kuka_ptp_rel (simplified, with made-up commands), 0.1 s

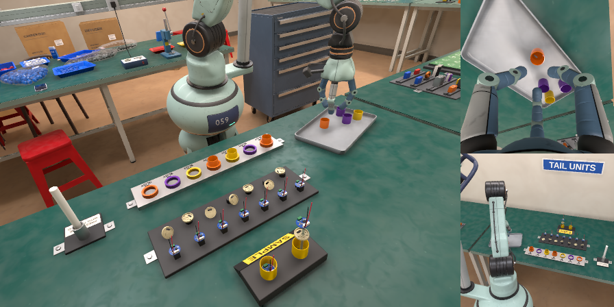R joints -26 22 111 -7 38 -87, 390 200 76, 1 0 -100, -48 88 0, 39, tips 0 -27 147, 23 14 147, -24 13 147. Torso joints 227. Base. Camera 853 -441 439, -72 40 -57, 54 84 -9

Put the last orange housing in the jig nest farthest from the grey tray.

PTP_REL {A1 0.47, A2 0.16, A3 1.05, A4 -0.08, A5 -1.25, A6 -0.31}
